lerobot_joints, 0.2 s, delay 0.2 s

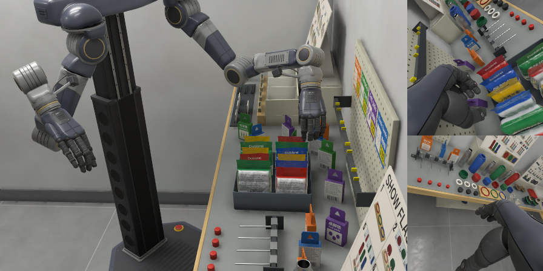R joints 104 37 -41 120 62 -109 -22, 291 -446 1108, 0 -1 -100, 100 0 0, 96, tips 15 -12 123, 21 106 124, 4 106 125, -13 107 122, -28 104 102. L joints 7 52 -11 55 36 -86 -52, 631 137 1008, -3 4 -100, -55 83 5, 27, tips 15 -26 125, 21 -68 126, 4 -68 125, -13 -68 121, -28 -70 109. Torso joints 697. Base. Camera 1258 -972 1708, -61 63 -48, 75 65 -9
{"right_j1.pos": 104.0, "right_j2.pos": 37.3, "right_j3.pos": -41.2, "right_j4.pos": 119.9, "right_j5.pos": 61.8, "right_j6.pos": -109.0, "right_j7.pos": -22.0, "right_grip.pos": 100, "right_thumb_x.pos": 15.0, "right_thumb_y.pos": -12.1, "right_thumb_z.pos": 123.1, "right_index_x.pos": 21.1, "right_index_y.pos": 105.7, "right_index_z.pos": 124.2, "right_middle_x.pos": 4.0, "right_middle_y.pos": 106.3, "right_middle_z.pos": 125.3, "right_ring_x.pos": -12.5, "right_ring_y.pos": 106.7, "right_ring_z.pos": 121.6, "right_little_x.pos": -28.1, "right_little_y.pos": 104.4, "right_little_z.pos": 102.2, "left_j1.pos": 7.4, "left_j2.pos": 52.5, "left_j3.pos": -10.8, "left_j4.pos": 54.6, "left_j5.pos": 36.2, "left_j6.pos": -85.8, "left_j7.pos": -51.8, "left_grip.pos": 28, "left_thumb_x.pos": 15.3, "left_thumb_y.pos": -25.9, "left_thumb_z.pos": 124.6, "left_index_x.pos": 20.5, "left_index_y.pos": -67.6, "left_index_z.pos": 125.7, "left_middle_x.pos": 3.7, "left_middle_y.pos": -67.6, "left_middle_z.pos": 125.3, "left_ring_x.pos": -12.6, "left_ring_y.pos": -67.6, "left_ring_z.pos": 121.4, "left_little_x.pos": -27.6, "left_little_y.pos": -69.8, "left_little_z.pos": 109.5, "t1.pos": 696.7, "forward.pos": 0.0, "left.pos": 0.0, "turn_left.pos": 0.0}

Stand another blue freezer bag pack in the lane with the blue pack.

{"right_j1.pos": 104.1, "right_j2.pos": 37.3, "right_j3.pos": -41.2, "right_j4.pos": 120.0, "right_j5.pos": 61.9, "right_j6.pos": -109.1, "right_j7.pos": -22.0, "right_grip.pos": 100, "right_thumb_x.pos": 14.9, "right_thumb_y.pos": -12.0, "right_thumb_z.pos": 123.1, "right_index_x.pos": 21.1, "right_index_y.pos": 105.6, "right_index_z.pos": 124.3, "right_middle_x.pos": 3.9, "right_middle_y.pos": 106.3, "right_middle_z.pos": 125.3, "right_ring_x.pos": -12.6, "right_ring_y.pos": 106.7, "right_ring_z.pos": 121.6, "right_little_x.pos": -28.2, "right_little_y.pos": 104.3, "right_little_z.pos": 102.2, "left_j1.pos": 2.9, "left_j2.pos": 58.8, "left_j3.pos": -11.1, "left_j4.pos": 43.0, "left_j5.pos": 37.6, "left_j6.pos": -81.0, "left_j7.pos": -55.3, "left_grip.pos": 26, "left_thumb_x.pos": 15.2, "left_thumb_y.pos": -26.1, "left_thumb_z.pos": 124.6, "left_index_x.pos": 20.5, "left_index_y.pos": -66.6, "left_index_z.pos": 125.7, "left_middle_x.pos": 3.7, "left_middle_y.pos": -66.6, "left_middle_z.pos": 125.3, "left_ring_x.pos": -12.6, "left_ring_y.pos": -67.6, "left_ring_z.pos": 121.5, "left_little_x.pos": -27.6, "left_little_y.pos": -69.7, "left_little_z.pos": 109.5, "t1.pos": 696.7, "forward.pos": 0.0, "left.pos": 0.0, "turn_left.pos": 0.0}
